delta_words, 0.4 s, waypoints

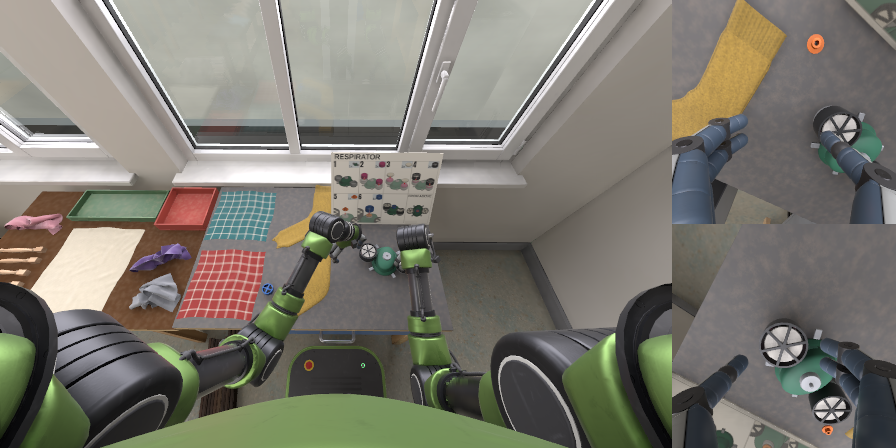R 259 783 359, 0 100 0, -74 0 -67, 79, tips 0 -48 145, 12 47 147, -12 47 147. L 39 769 375, 1 100 0, 88 -1 48, 79, tips 0 49 145, 12 -47 147, -12 -47 147. Base. Head 0 57. Camera 1633, 0 84 54, 100 0 0

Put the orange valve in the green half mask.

R left 31 up 14 away 13 ccw 8 open 1t500500500i500500500m500501500 L left 156 down 1 near 57 ccw 4 open 1t500499500i500499500m500500500 B500500500
